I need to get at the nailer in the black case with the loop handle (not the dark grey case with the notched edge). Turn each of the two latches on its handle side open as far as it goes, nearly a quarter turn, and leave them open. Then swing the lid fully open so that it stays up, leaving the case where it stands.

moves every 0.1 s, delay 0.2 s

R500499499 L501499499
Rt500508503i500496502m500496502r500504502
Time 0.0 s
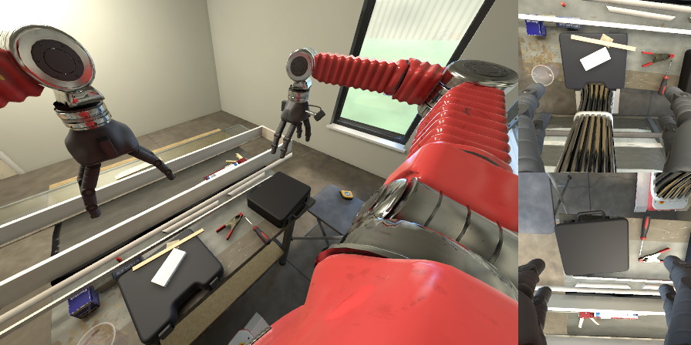C540 R528579384500600500430500428126t518426647i518574647m482574647r482426647e598526342 L431569320500600500570500572126t518574647i518426647m482426647r482574647e394521248

Rt500537510i500481507m500481507r500519507
R501498500t500568507i500458510m500458510r500542510
Rt500589489i500447507m500447507r500553507
Rt500575476i500453502m500453502r500547502
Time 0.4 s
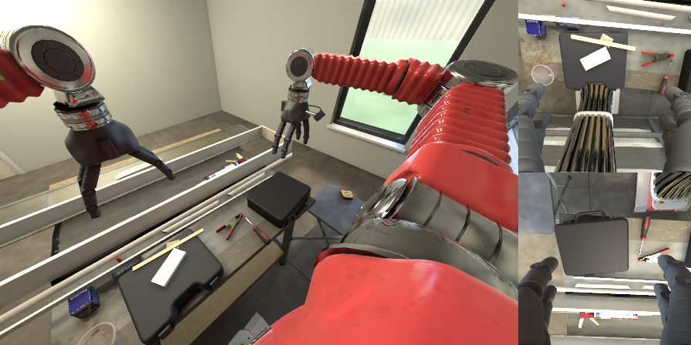C540 R528579384500600500430500428076t518464657i518556654m482556654r482444654e598526342 L431569320500600500570500572126t518574647i518426647m482426647r482574647e394521248

Rt500543479 L500498500
Ri500491499m500491499r500509499
Rt499516488i500486498m500498499r500502499
Rt494504495i500471489m500491491r500509491
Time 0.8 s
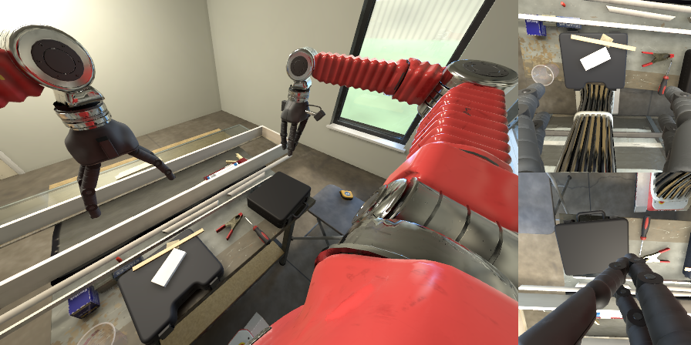C540 R528579384500600500430500428000t518523644i518532658m482512656r482488656e598526342 L431569321500600500570500572126t518574647i518426647m482426647r482574647e394521248

Rt488489501i500475473m500494475r500506475
Rt485479502i500480458m500502459r500498459
Rt489481502i500487460m500504463r500496463
Rt496490500i500499476m500502477r500498477
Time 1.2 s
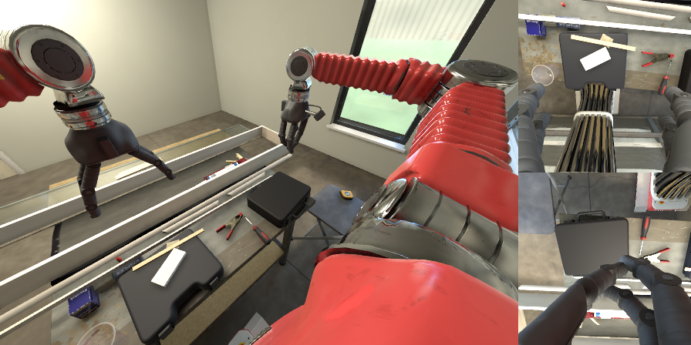C540 R528579384500600500430500428000t506512645i518514637m482506633r482494633e598526342 L431568321500600500570500572126t518574647i518426647m482426647r482574647e394521248

Rt497494500i500504491m500502494r500498494
Rt498497500i500502495m500503497r500497497
Rm500503497r500497497
R504502499501500501500i500500498e503500497
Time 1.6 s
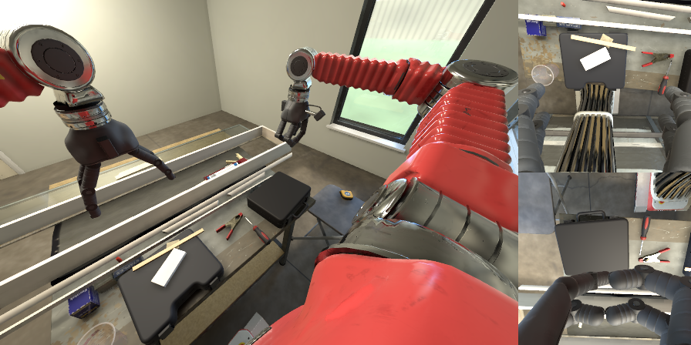C540 R528579384500600500430500428000t501499646i518512611m482510611r482490611e598526342 L431568321500600500570500572126t518574647i518426647m482426647r482574647e394521248

R509506498502500502500t500501500e509497491
R512509497502499502500i500499500e512490486 L501499499
R516512497503499503500t500501501i500499499e512477480
R523520497504499505500e513461470
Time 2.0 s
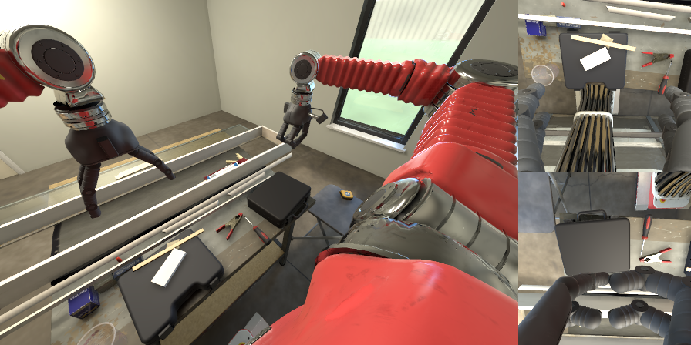C540 R531582383498600502431500428000t500499646i518512609m482511608r482489608e601524338 L431569321500600500570500572126t518574647i518426647m482426647r482574647e394521248

R531527496506499506500e514459464
R536532494507499507500e514471465
R536536495507499508500e515485469
R534538496507499508500
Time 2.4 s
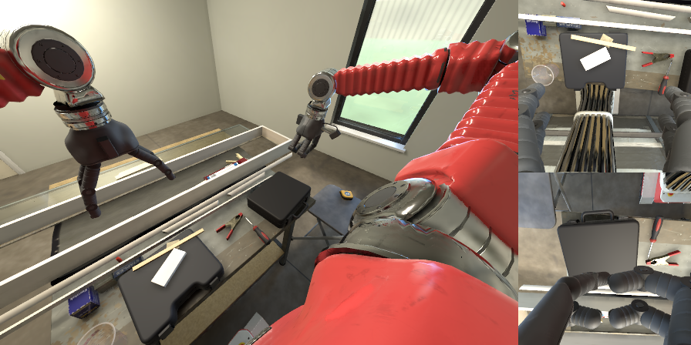C540 R543593382489599510432500427000t500500647i518511608m482511608r482488608e608510324 L431569321500600500570500572126t518574647i518426647m482426647r482574647e394521248

R532539496507499508500
R531542496507499508500
R529544497507499508500
R523544498507499507500
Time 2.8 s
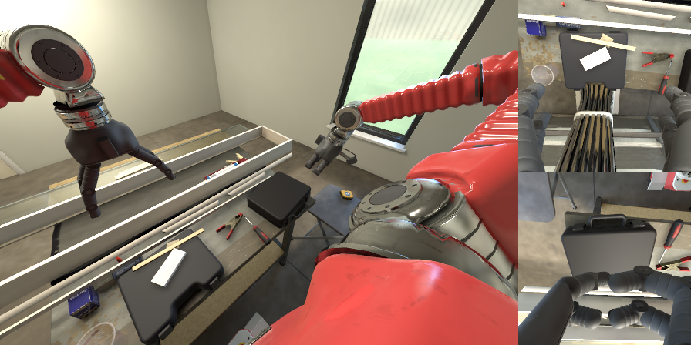C540 R557611381477595520433499426000t500500647i518511608m482512608r482488608e613509315 L431569320500600500570500572126t518574647i518426647m482426647r482574647e394521248

R519546499507499507500
R514549500507499507500
R508548501507499507500
R503539501506499506500
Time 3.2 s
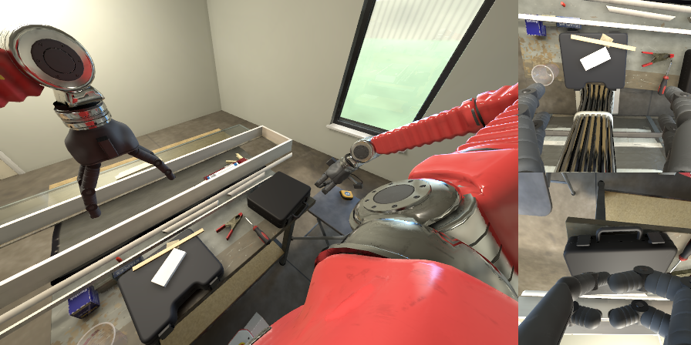C540 R564632381466589529434499425000t500500647i518511608m482512608r482488608e616519317 L431569320500600500570500572126t518574647i518426647m482426647r482574647e394521248

R500527502505500504500
R500513501502500502500
hold
hold
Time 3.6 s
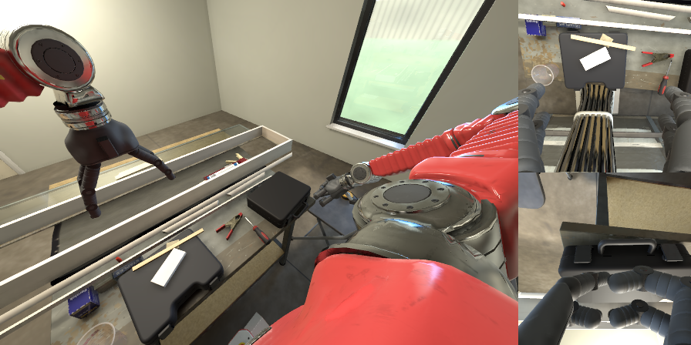C540 R564644382460585534435500424000t500500647i518511608m482512608r482488608e617530319 L431569320500600500570500572126t518574647i518426647m482426647r482574647e394521248

hold
R500499499
hold
R499502508
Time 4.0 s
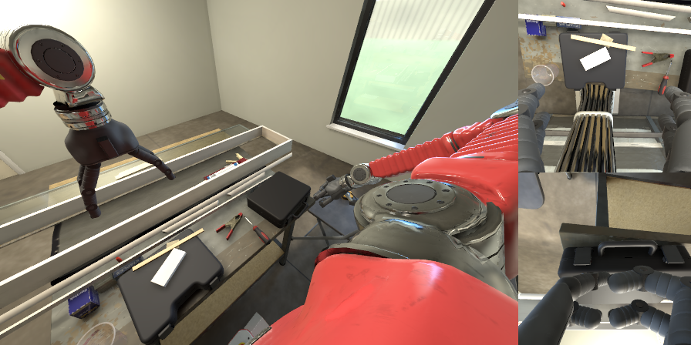C540 R565645382460585534435500424000t500500647i518511608m482512608r482488608e617530319 L431569320500600500570500572126t518574647i518426647m482426647r482574647e394521248

R498507524500501500500
R497514535
R496518532
R497518523501501500500
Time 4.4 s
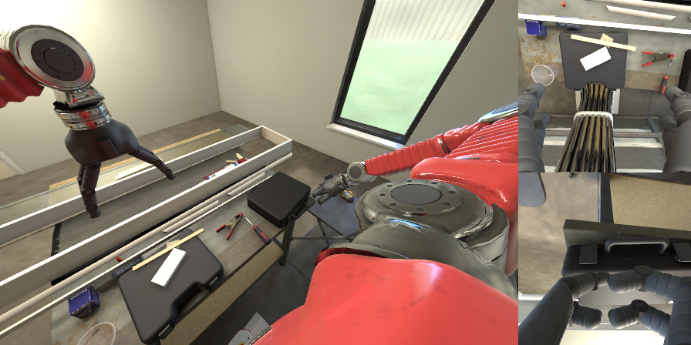C540 R564648390460585534435500424000t500500647i518511608m482512608r482488608e616537323 L431569320500600500570500572126t518574647i518426647m482426647r482574647e394521248

R498514511
R499510504
R499508502
R500507501
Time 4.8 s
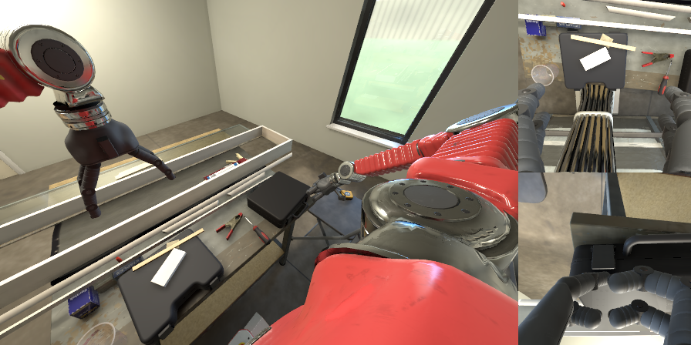C540 R562655397460585535434500425000t500500647i518511608m482512608r482488608e612543329 L431569320500600500570500572126t518574647i518426647m482426647r482574647e394521248

R501505498
R502504496
R506505493
R510507490
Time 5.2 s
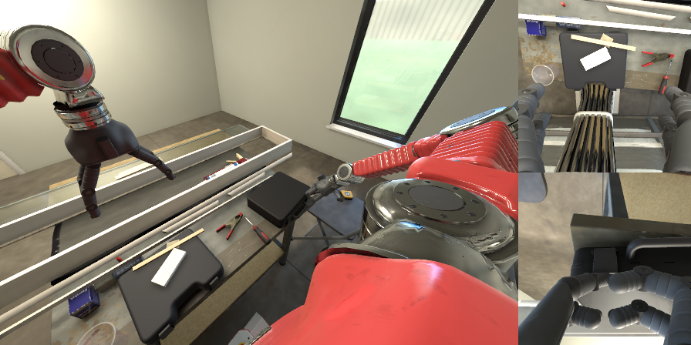C540 R562656398460584536434501425000t500501646i518511608m482512608r482488608e612544329 L431569321500600500570500572126t518574647i518426647m482426647r482574647e394521249

R512510488t501498501
R509512489t501497502
R507512492
R505509494
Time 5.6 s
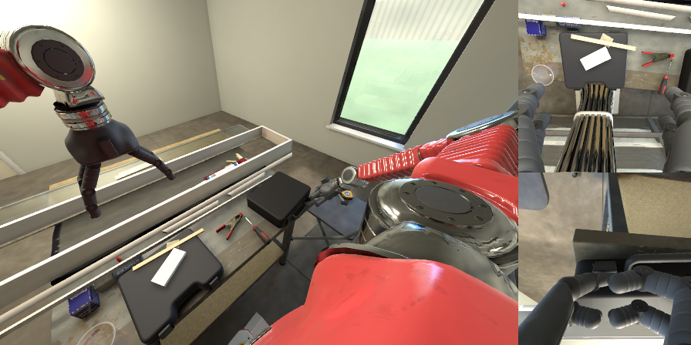C540 R567660393460585536434501425000t500501646i518511608m482512608r482488608e614546326 L431569320500600500570500572126t518574647i518426647m482426647r482574647e394521248

R503507496t500498501
R502505498
hold
hold
